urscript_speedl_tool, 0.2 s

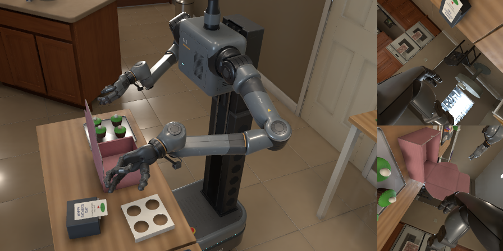R -350 913 1411, -93 35 -9, 7 -7 -100, 68, tips 17 4 124, 27 89 125, 6 89 124, -13 40 67. L -142 764 718, -19 5 -98, 94 -26 -20, 81, tips 17 2 124, 28 -96 124, 6 -96 125, -13 -40 67. Base. Camera 1129, 3 60 80, 100 -5 0

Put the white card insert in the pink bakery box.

speedl(in_tool([0.174, -0.038, 0.023, 0.30, 1.15, 0.45]), a=5) # right
rq_move(72) # right
set_thumb([0.000, 0.000, 0.000]) # right
set_index([0.000, 0.000, 0.000]) # right
set_middle([0.000, 0.000, 0.000]) # right
set_ring([0.000, 0.000, 0.000]) # right
speedl(in_tool([0.265, -0.067, -0.026, 0.21, 1.20, -0.20]), a=5) # left
rq_move(39) # left
set_thumb([0.000, 0.000, 0.000]) # left
set_index([0.000, 0.000, 0.000]) # left
set_middle([0.000, 0.000, 0.000]) # left
set_ring([0.000, 0.000, 0.000]) # left
set_base([0.000, 0.000, 0.00])
